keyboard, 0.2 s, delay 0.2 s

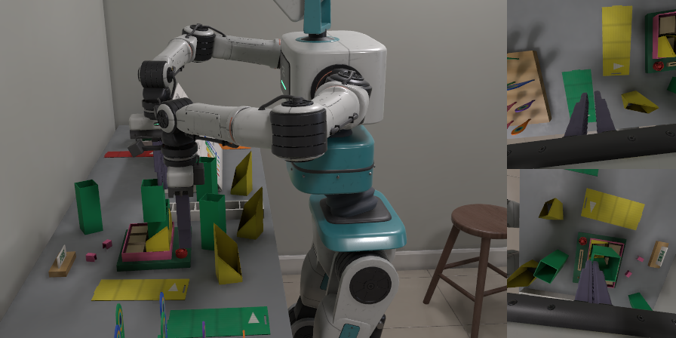R -224 519 1360, 0 100 0, -100 0 -8, 0. L -149 552 1125, 0 100 1, -9 -1 100, 13. Base. Camera 719, -1 34 94, 100 2 0

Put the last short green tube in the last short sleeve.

R> d2 f11 s2
